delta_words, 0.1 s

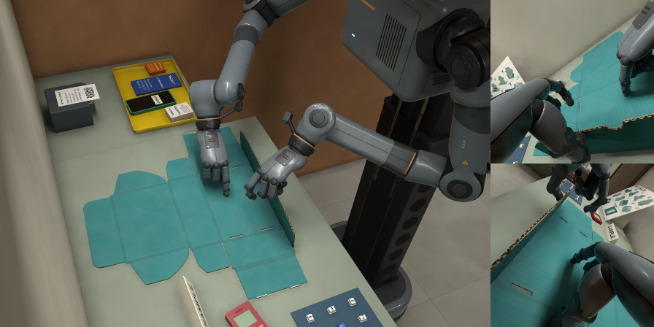R -23 964 921, 0 100 -2, 21 -2 -98, 69, tips 17 -13 121, 29 102 124, 6 43 75, -13 40 67. L 98 903 809, -11 98 -14, 75 17 64, 33, tips 22 -13 112, 27 -82 114, 6 -44 75, -13 -40 67. Base. Camera 979, 4 70 71, 100 -5 0

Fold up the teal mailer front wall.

R right 2 down 16 away 5 tipaway 1 ccw 1 close 15t500505501i499488502m500499500r500500501 L left 22 down 1 near 5 tipnear 1 cw 8 tipleft 6 close 1t501498501i500500500m500500501r500500500 B500500500
